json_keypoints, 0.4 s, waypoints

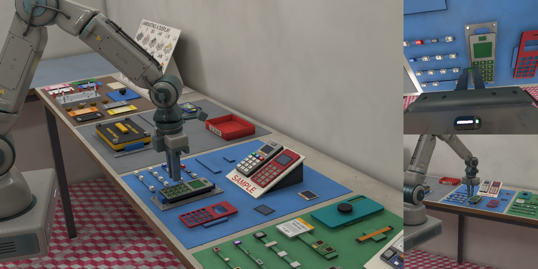R 505 -65 53, 0 0 -100, 29 -96 0, 13. Base. Camera 404 -1283 631, 13 92 -36, 98 -17 -7
{"arm": {"points": [504.3, -65.0, 172.9, 499.8, -49.2, 52.9, 509.5, -80.8, 53.0]}, "base": [0.0, 0.0, 0.000]}

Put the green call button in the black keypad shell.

{"arm": {"points": [516.5, -74.9, 168.2, 512.6, -60.1, 48.1, 521.9, -90.1, 48.2]}}
